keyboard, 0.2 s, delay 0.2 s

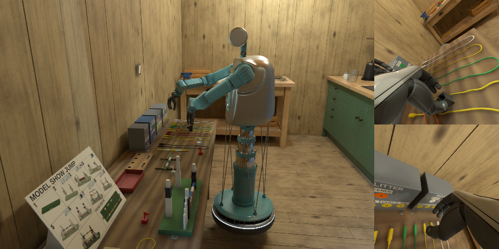R -127 561 2231, 0 100 0, -64 0 76, 33, tips 15 23 124, 21 71 125, 4 71 125. L 23 663 2133, 0 100 0, 31 0 -95, 32, tips 15 -23 125, 21 -71 126, 4 -71 126. Base. Camera 725, 0 30 95, 100 1 0

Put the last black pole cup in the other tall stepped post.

L> a1 f5 x1
